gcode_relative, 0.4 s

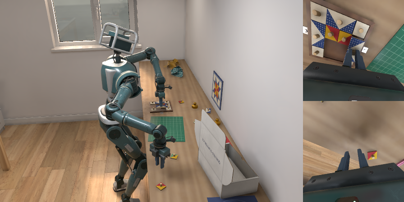R 70 -716 74, -2 0 -100, 43 -90 -1, 25. L 345 0 55, 0 0 -100, -15 -99 0, 10. Base. Camera -320 -1814 1026, 28 86 -44, 95 -32 -3

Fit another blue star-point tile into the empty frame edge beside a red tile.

T1 G91 G1 X-28.0 Y-69.3 Z-8.7 A0.3 B-0.5 C3.5 S25.3
T2 G91 G1 X0.0 Y0.0 Z0.0 A0.0 B0.0 C0.0 S0.5
